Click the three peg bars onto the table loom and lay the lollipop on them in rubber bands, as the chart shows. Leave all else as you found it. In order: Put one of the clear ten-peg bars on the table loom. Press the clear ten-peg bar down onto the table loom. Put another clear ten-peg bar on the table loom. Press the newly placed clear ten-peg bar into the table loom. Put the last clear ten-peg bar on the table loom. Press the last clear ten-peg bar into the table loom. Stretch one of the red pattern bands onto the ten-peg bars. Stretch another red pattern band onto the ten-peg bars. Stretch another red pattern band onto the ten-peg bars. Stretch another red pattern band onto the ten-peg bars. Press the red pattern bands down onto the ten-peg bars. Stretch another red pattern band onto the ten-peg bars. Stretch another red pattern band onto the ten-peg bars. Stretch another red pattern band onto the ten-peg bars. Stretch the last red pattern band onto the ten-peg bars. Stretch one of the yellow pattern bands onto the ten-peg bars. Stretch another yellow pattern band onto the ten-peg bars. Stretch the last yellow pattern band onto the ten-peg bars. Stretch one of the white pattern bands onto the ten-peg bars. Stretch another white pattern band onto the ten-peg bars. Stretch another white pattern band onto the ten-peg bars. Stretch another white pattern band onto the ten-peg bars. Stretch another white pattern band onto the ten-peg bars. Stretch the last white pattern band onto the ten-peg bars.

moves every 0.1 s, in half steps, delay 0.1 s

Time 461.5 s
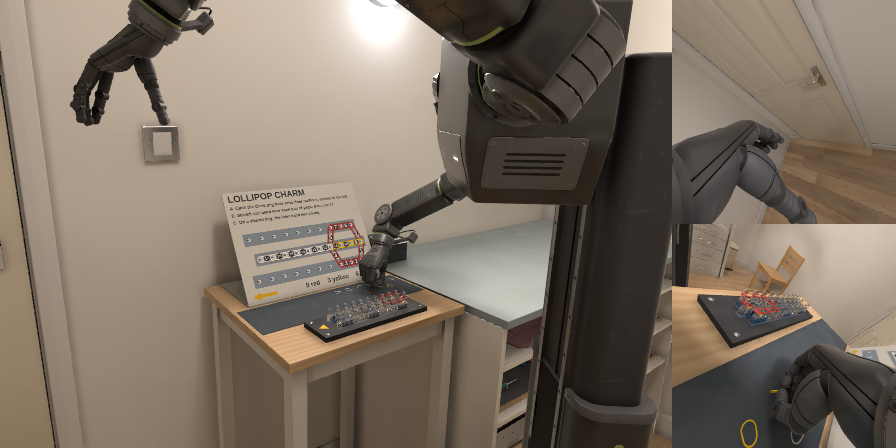C514 R529616548505600495439500421000t515533590i516546592m505536562r492534555l482533550e584532529 L429503412500600500600500492080t513510603i518411604m503411605r489410602l476412586e487451342

Rt500504500i500496499
Rt500504500i500495499
Rt500505499
Rt501502498i501498498
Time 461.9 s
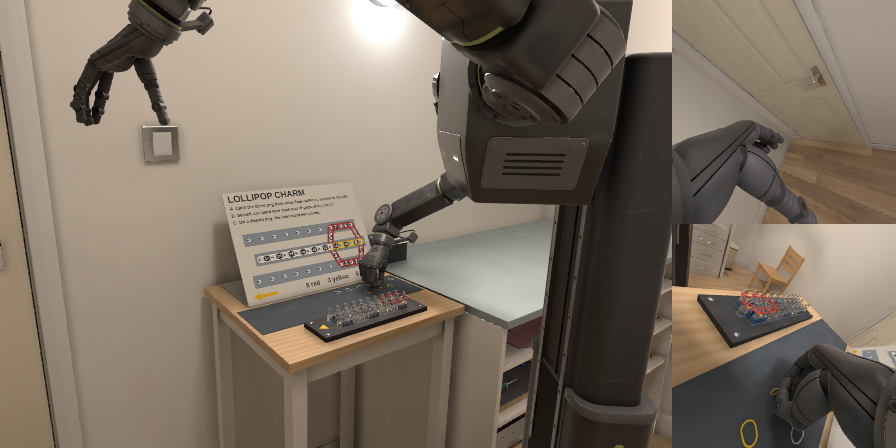C514 R529616548505600495439500421000t514535592i516544593m505537562r492534555l482533550e584532529 L429503412500600500600500492080t513510603i518411604m503411605r489410602l476412586e487451342

Rt501506496i501495496m500500499r500500499l500500499
Rt502508495i502492495m500500497r500500497l501500498
R502494498t501508496
R502488498m500500497l501500498
R502480498m500500497r500500498l500500498
R502474498r500500498
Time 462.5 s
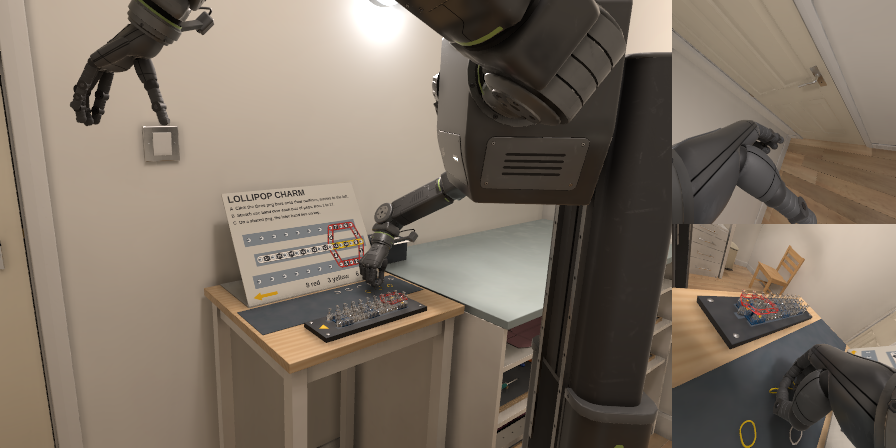C514 R529615548505600496439500421000t514535592i516544593m505537559r492534552l483533547e585532530 L429503412500600500600500492080t513510603i518411604m503411605r489410602l476412586e487451342

R502470498m500500497r500500498l500500498
R502470498r499500498
R500476498m500500497r499500498l500501498
R502484498r500500498
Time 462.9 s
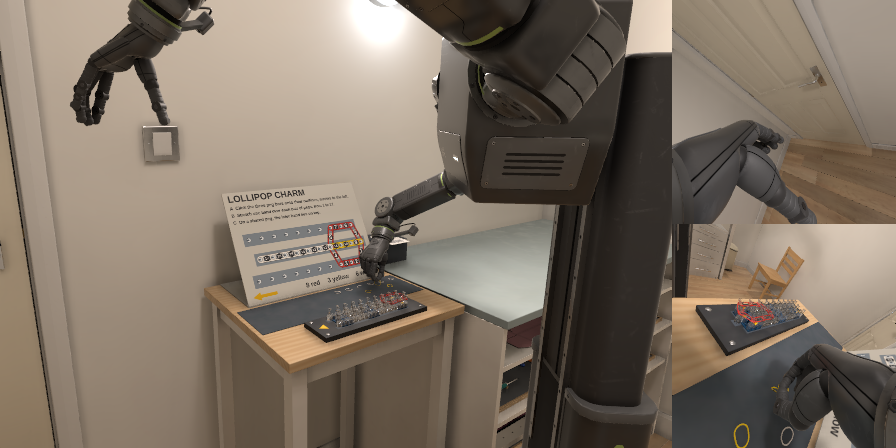C514 R529610548505600496439500421000t514535592i516544593m505537556r492534550l482533545e587529530 L429503412500600500600500492080t513510603i518411604m503411605r489410602l476412586e487451342

R500490498m500500498r500501498l500501498
Rm500501498
Rl500501499
Rr500501499
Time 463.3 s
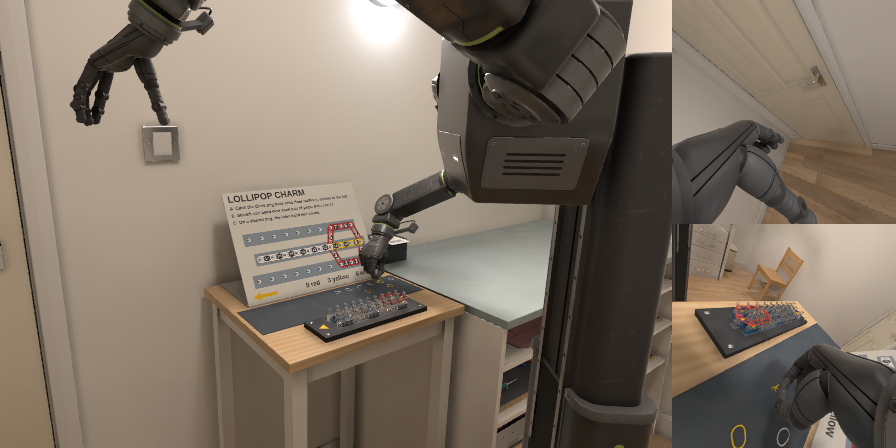C514 R529609548505600495439500421000t514535592i516544593m506537553r492535548l482534543e588528531 L429503412500600500600500492080t513510603i518411604m503411605r489410602l476412586e487451342

hold
hold
Rr500501499
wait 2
R504490492500502500500
R506478484500504500500
R508466472502508502500
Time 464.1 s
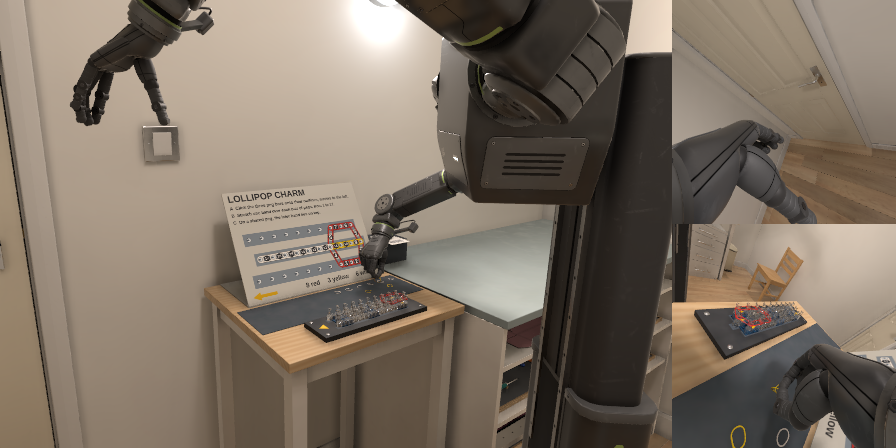C514 R529608548505600495439500421000t514535592i516544593m506538553r492536547l482535543e588528531 L429503412500600500600500492080t513510603i518411604m503411605r489410602l476412586e487451342

R511458460502512502500
R513462448502516504500
R515470438502518504500
R517482424502520504500e565512441
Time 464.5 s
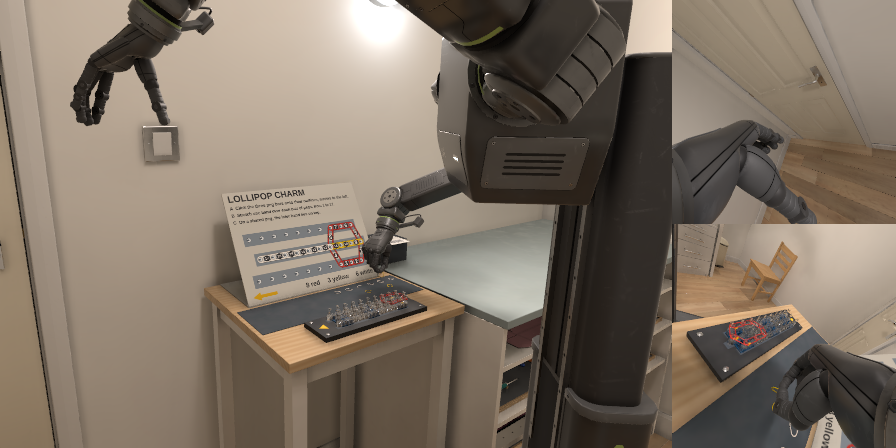C514 R531602542504600497433500426000t514535592i516544593m506538553r492536547l482535543e596524528 L429503412500600500600500492080t513510603i518411604m503411605r489410602l476412586e487451342

R521492412502520504500e567532417
R522498404502522504500e566548395
R522500402504522504500e558542393
R519500414504520504500e546536399
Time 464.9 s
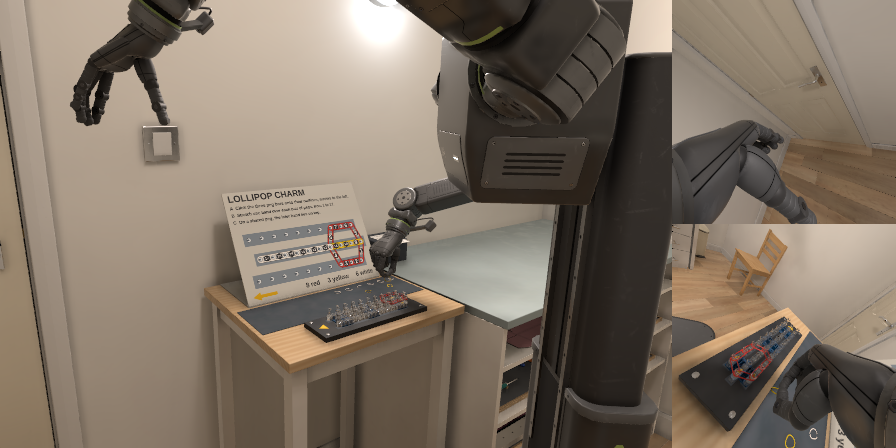C514 R534601528502600498425500434000t514535592i516544593m506538553r492536547l482535543e607527517 L429503412500600500600500492080t513510603i518411604m503411605r489410602l476412586e487451342

R515500428502516502500e535530411
R511508448502512502500e521524432
R507516464500510502500
R506524480
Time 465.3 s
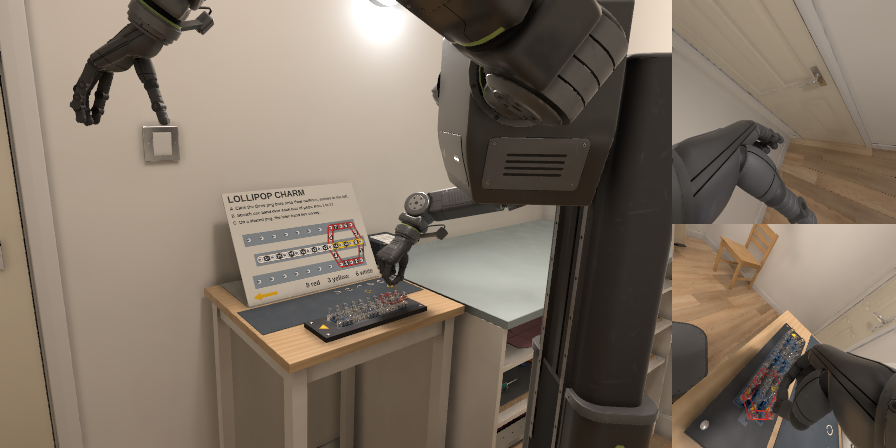C514 R536602516500600500419500441000t514535592i516544593m506538553r492536547l482535543e614533501 L429503412500600500600500492080t513510603i518411604m503411605r489410602l476412586e487451342

R506526490
R508522498500500500500
R510514502
R510506506
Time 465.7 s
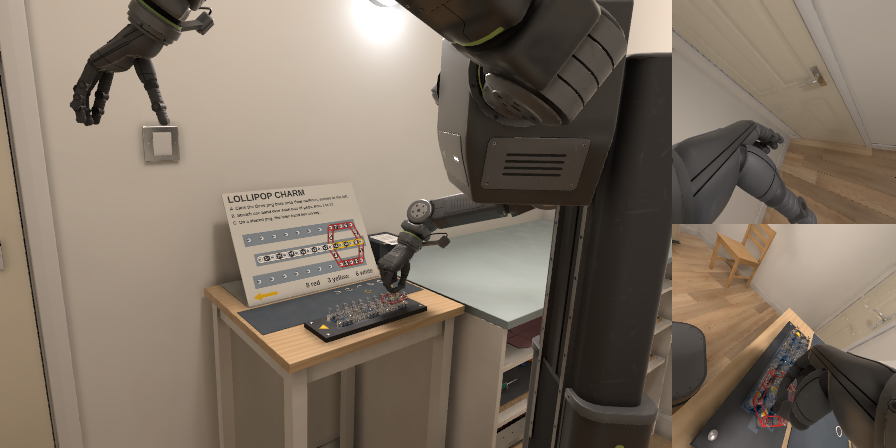C514 R537606515500600500418500443000t514535592i516544593m506538553r492536547l482535543e614535497 L429503412500600500600500492080t513510603i518411604m503411605r489410602l476412586e487451342

R512502506
R512502502
R514504500
R514504498
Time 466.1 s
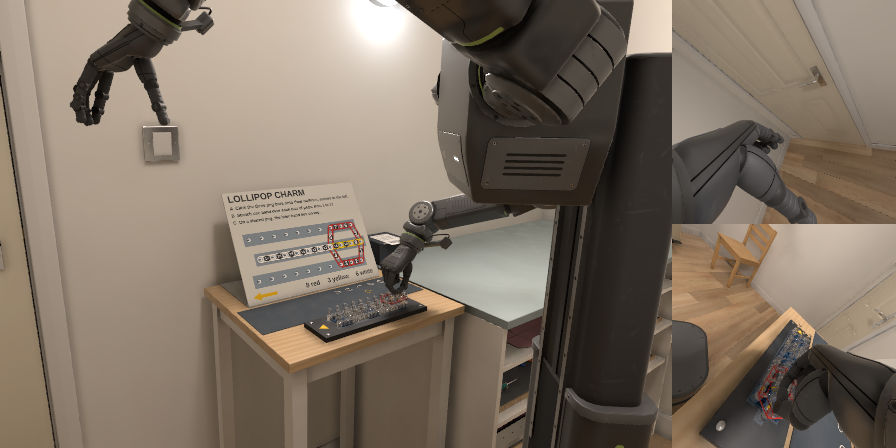C514 R538607516500600500418500443000t514535592i516544593m506538553r492536547l482535543e615534497 L429503412500600500600500492080t513510603i518411604m503411605r489410602l476412586e487451342

hold
R504500506
R496498512
R496498514
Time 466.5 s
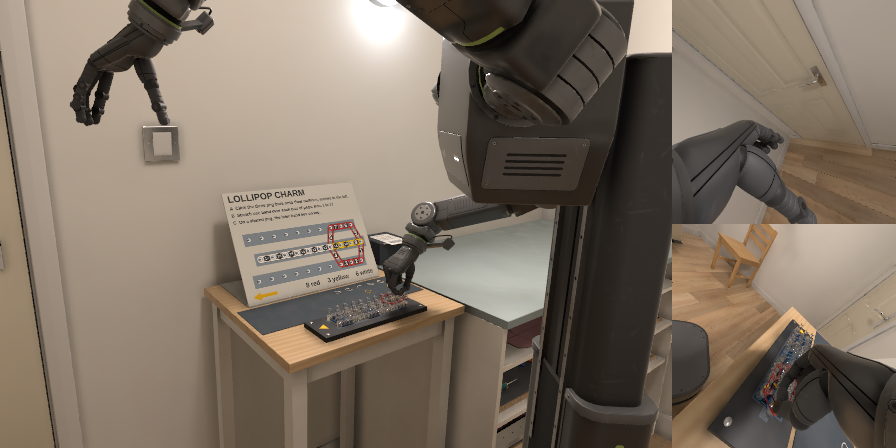C514 R540607516500600500418500443000t514535592i516544593m506538553r492536547l482535543e615534497 L429503412500600500600500492080t513510603i518411604m503411605r489410602l476412586e487451342

R498498512
R504498506
R510498500
R514498500
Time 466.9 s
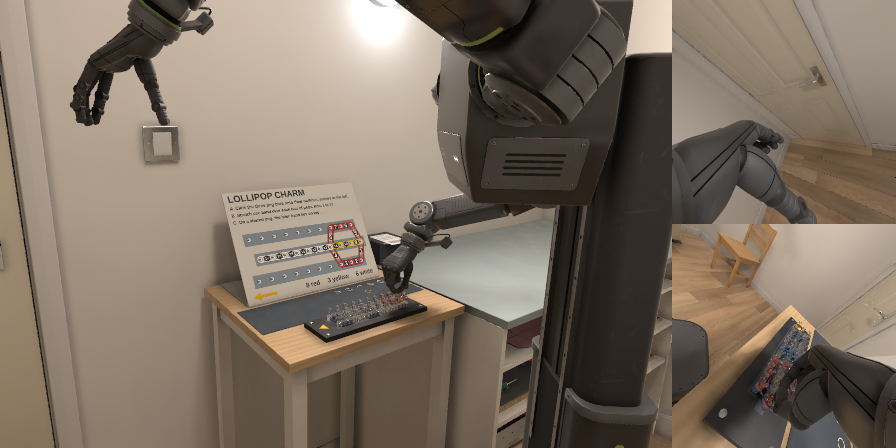C514 R539607518500600500418500443000t514535592i516544593m506538553r492536547l482535543e614534498 L429503412500600500600500492080t513510603i518411604m503411605r489410602l476412586e487451342

R516498504
R520500508
R524500510
R526502510e506498488
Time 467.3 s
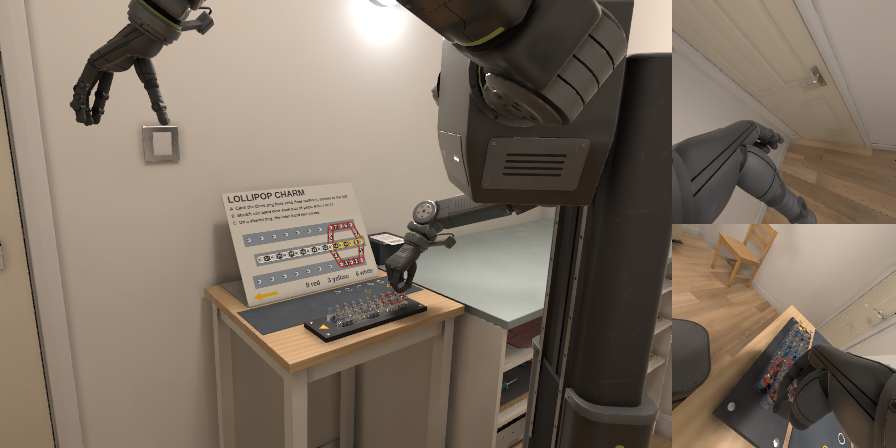C514 R541607519500600500418500443000t514535592i516544593m506538553r492536547l482535543e615533498 L429503412500600500600500492080t513510603i518411604m503411605r489410602l476412586e487451342

R526502508e506504482
R522502506e502510478
R516502504e500512480
R508502504
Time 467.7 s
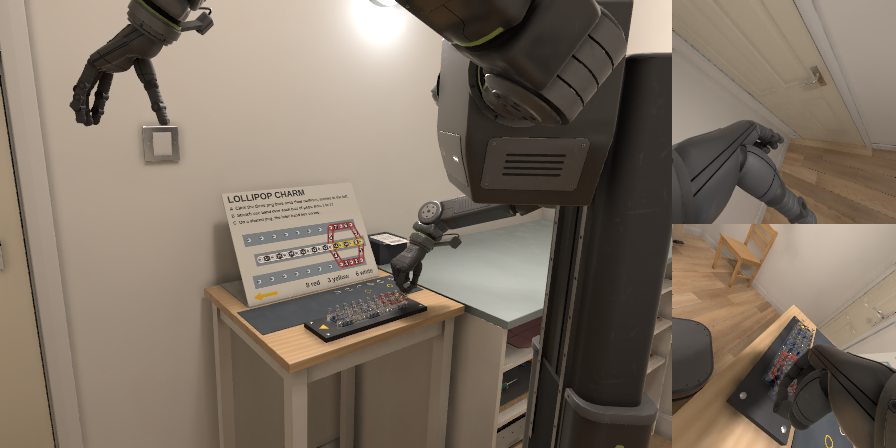C514 R545607520500600500418500443000t514535592i516544593m506538553r492536547l482535543e616534495 L429503412500600500600500492080t513510603i518411604m503411605r489410602l476412586e487451342

R502502508
R496500510
R494500514500502500500
R492498514500508500500
